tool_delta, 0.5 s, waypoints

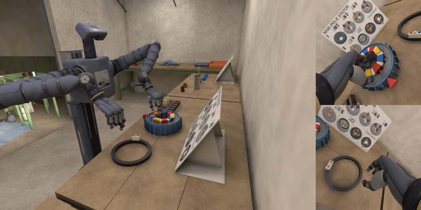R -189 338 635, 0 100 0, 93 0 -37, 18, tips 15 23 124, 15 70 126, 7 44 74, -10 41 66, -21 39 59. L -29 405 965, 5 100 -6, -72 8 69, 20, tips 15 -22 124, 15 -71 125, 6 -43 74, -10 -41 65, -22 -39 59. Base. Camera 505, -1 36 93, 100 4 0

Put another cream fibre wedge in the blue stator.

R500500499500500500499t500501500i500499500m500500500r500500499l500500499 L452523462498503555494t500499500i500501500m500499501r500501502l500500501 B500500500
